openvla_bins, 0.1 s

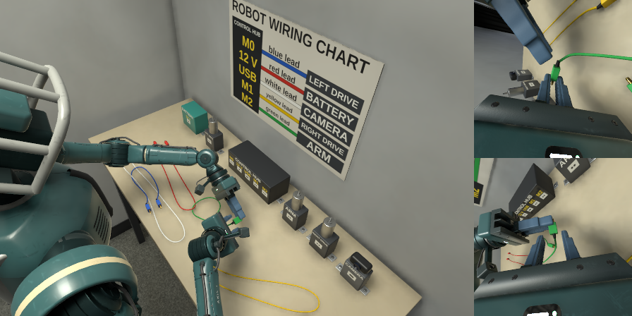R -17 201 985, 31 -10 95, 50 87 -7, 34. L 9 182 1031, 50 87 -6, -35 27 90, 11. Base. Camera 954, 0 -72 -70

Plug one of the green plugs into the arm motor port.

129 128 133 130 130 128 78 128 128 128 128 128 128 1 128 128 128
